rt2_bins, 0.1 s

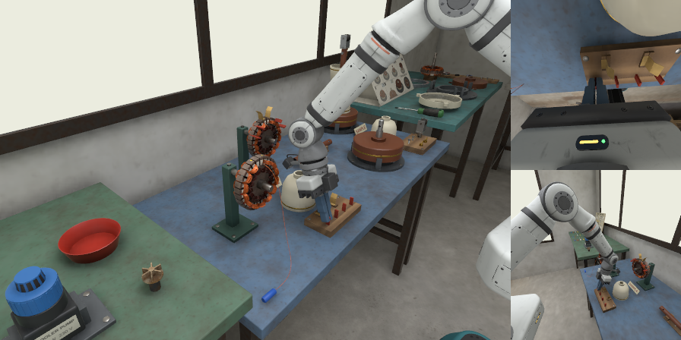R 470 291 773, -33 -7 -94, 22 -98 0, 3. Base. Camera 9 817 1267, 73 -50 -47, -57 -82 -2

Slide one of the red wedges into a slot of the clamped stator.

0 128 128 135 128 128 128 255 128 128 128
